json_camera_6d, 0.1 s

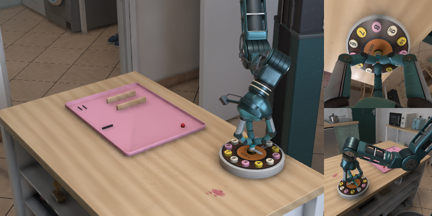R 262 100 1564, 2 89 45, 83 -27 50, 9, tips 0 -13 137, 11 6 137, -11 6 137. Base. Camera 860, -2 -89 -45
{"arm": {"position": [0.262, 0.100, 1.564], "rotation": [-0.562, -0.363, 0.743, 0.827, -0.266, 0.495], "gripper": 0.009, "thumb": [0.000, -0.013, 0.137], "index": [0.011, 0.006, 0.137], "middle": [-0.011, 0.006, 0.137]}, "base": [0.000, 0.000, 0.000]}

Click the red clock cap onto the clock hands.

{"arm": {"position": [0.261, 0.101, 1.563], "rotation": [-0.562, -0.363, 0.744, 0.827, -0.266, 0.495], "gripper": 0.009, "thumb": [0.000, -0.013, 0.136], "index": [0.011, 0.007, 0.137], "middle": [-0.011, 0.006, 0.137]}, "base": [0.000, 0.000, 0.000]}
